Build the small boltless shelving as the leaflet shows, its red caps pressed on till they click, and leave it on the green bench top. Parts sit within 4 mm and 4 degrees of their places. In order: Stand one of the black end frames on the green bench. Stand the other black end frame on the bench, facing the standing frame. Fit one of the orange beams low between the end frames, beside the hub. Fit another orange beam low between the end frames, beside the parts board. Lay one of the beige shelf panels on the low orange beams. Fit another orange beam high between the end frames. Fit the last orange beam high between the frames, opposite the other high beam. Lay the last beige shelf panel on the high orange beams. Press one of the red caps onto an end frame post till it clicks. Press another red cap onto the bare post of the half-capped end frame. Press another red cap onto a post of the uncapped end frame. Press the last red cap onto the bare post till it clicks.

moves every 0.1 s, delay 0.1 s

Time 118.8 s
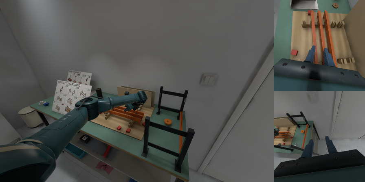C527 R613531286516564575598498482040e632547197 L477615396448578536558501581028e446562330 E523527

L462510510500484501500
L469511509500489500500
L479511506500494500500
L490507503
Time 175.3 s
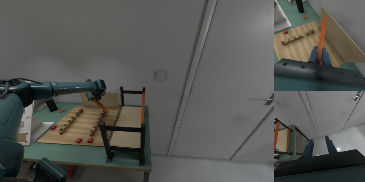C527 R613531286516564575598498482040e632547197 L419590395449571549571503570015e400535313 E523527

L532481497500519499500
L533481495500520499500
L533481493500520499500
L534482490500520499500
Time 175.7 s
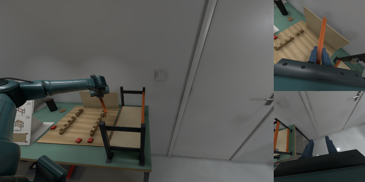C527 R613531286516564575598498482040e632547197 L432582394466571561588502547015e397534310 E523527

L536483488500519499500
L538483487500519499500
L540482485500519499500
L542482482500519499500e502492500
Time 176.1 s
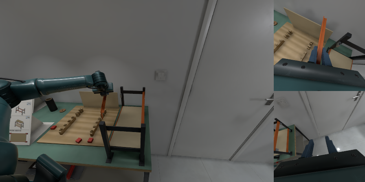C527 R613531286516564575598498482040e632547197 L448574390486571569598501520015e395533308 E523527

L543485481500518499500e505490502
L533495486500513499500
L520505491499507499500
L508507496
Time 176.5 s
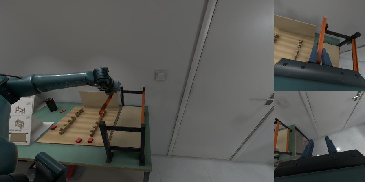C527 R613531286516564575598498482040e632547197 L464569383504571571600499496015e396530308 E523527

L502503499
L500500500500500500500
hold
hold
L500502499500500501500
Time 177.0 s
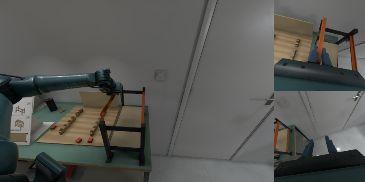C527 R613531286516564575598498482040e632547197 L466571382506571570600499493015e397530309 E523527

L500505499501500501500
L500510499
L500514500
L500515500
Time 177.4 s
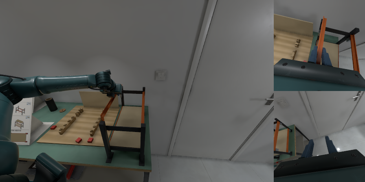C527 R613531286516564575598498482040e632547197 L466573382505571571600500493015e397531309 E523527

L500513499
L500508499
hold
hold
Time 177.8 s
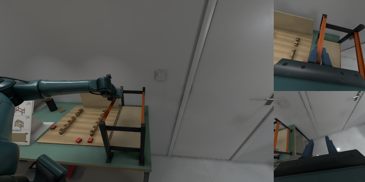C527 R613531286516564575598498482040e632547197 L466578382505571571600500493015e397533310 E523527

hold
L500500500
L500502500
L500504500
L500505500
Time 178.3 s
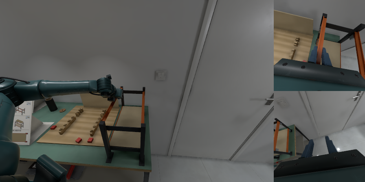C527 R613531286516564575598498482040e632547197 L466579382505571571600500493015e397533310 E523527

L500505500
L500504499
L500502499
hold
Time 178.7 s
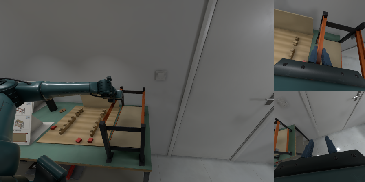C527 R613531286516564575598498482040e632547197 L466581382505571571600500493015e397534310 E523527

hold
L500504500
L500509500
L500511499
L500510499
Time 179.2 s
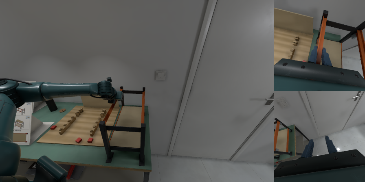C527 R613531286516564575598498482040e632547197 L466583382505570571600500493015e397534310 E523527

L500508499
L500507499
L500504499
hold
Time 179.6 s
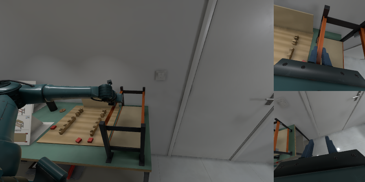C527 R613531286516564575598498482040e632547197 L466586382505570571600500493015e397535311 E523527

hold
L500500500
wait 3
L500500500500500500517
hold
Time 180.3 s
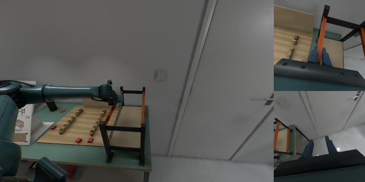C527 R613531286516564575598498482040e632547197 L466586382505570571600500493016e397535311 E523527

hold
hold
L500496500
L500486500
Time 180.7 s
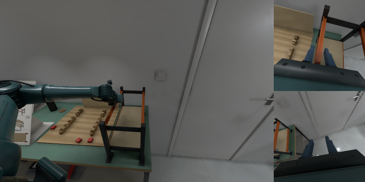C527 R613531286516564575598498482040e632547197 L466586382505570571600500493032e397535311 E523527

L497474500500498500500
L492463502500493500500
L486460504500488500488
L479465507500485500500
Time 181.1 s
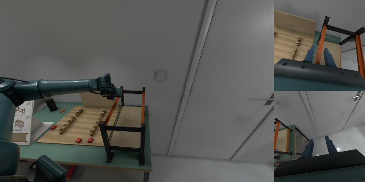C527 R613531286516564575598498482040e633547197 L464574382500570571600500500032e397533310 E523527

L472472509500483500500e501488498
L466479511499483500500
L464484511500485500500
L467490510500488500500
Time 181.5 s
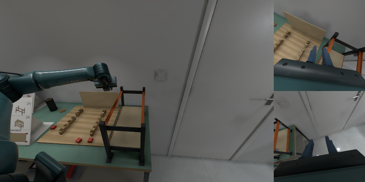C527 R613531286516564575598498482040e632547197 L452563386484571568597500523020e397529309 E523527

L475493508500492500500
hold
L497499501
hold
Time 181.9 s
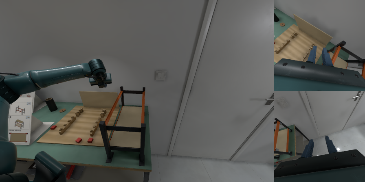C527 R613531286516564575598498482040e632547197 L443561389478571567595499532020e396530308 E523527

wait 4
L501500501
hold
hold
hold
B500501498
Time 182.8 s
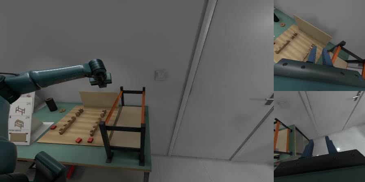C527 R613531286516564575598498482040e632547197 L444561389478571567595500532020e396530308 E523527

B501504488
B502509473
L500501500 B503514458
B503519445
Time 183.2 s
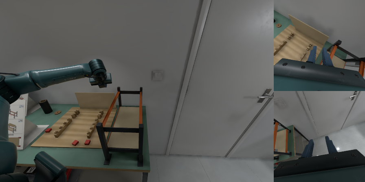C527 R613531286516564575598498482040e633547199 L444561389478571567595500532020e395530306 E523527

B504522435
B505524428
B506524426
B505524428
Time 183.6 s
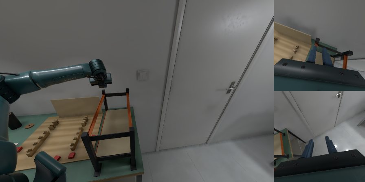C527 R613531286516564576598498482040e634547200 L444561389478571567595500532020e395530304 E523527

B505522434
B504519442
B503516453
B502511468
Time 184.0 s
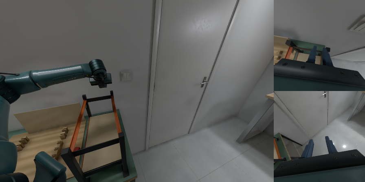C527 R613531286516564575598498482040e634547199 L444561389478571567595500532020e395530306 E523527

B501505484
hold
hold
hold
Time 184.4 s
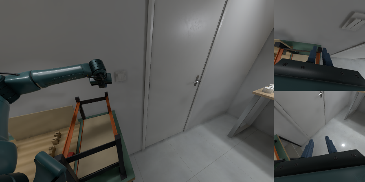C527 R613531286516564575598498482040e632547197 L444561389478571567595500532020e396530308 E523527

hold
hold
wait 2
E512500
E538500
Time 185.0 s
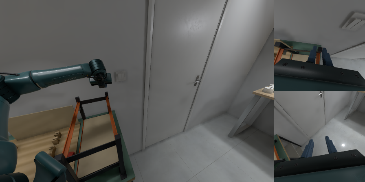C527 R613531286516564575598498482040e632547197 L444561389478571567595500532020e396530308 E523527

E573500
E602500
E616500
E610500
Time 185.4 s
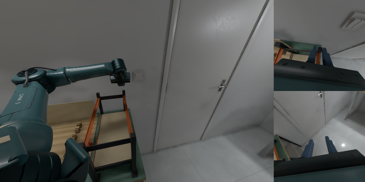C527 R623531259533564570591498459040e622547167 L483561398494571570600500509020e417530330 E537527

E585500
hold
hold
hold
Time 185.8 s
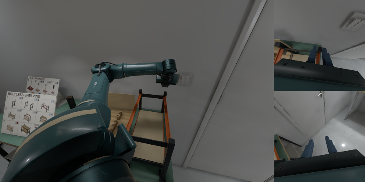C527 R625531209557564552568498427040e589547125 L550561392522571567595500470020e463530355 E559527

hold
hold
hold
hold
L488501510500496500500
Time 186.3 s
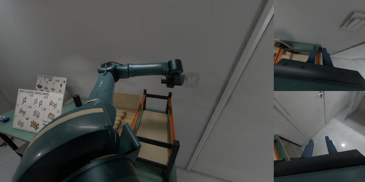C527 R625531206559564550566498425040e586547123 L554561390524571566594500467020e467530356 E561527

L475502521500491500500
L465503529500485500500
L461503531500482500500
L460504530500480500500
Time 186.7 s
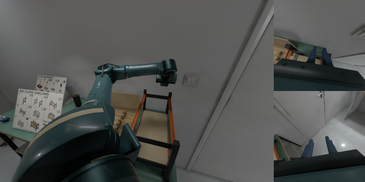C527 R625531206559564550566498425040e586547123 L544562399513571569598499482020e463532355 E561527

L461505527500480500500
L463505524500480500500
L465505522500480500500
L466506520500480500500e497499499
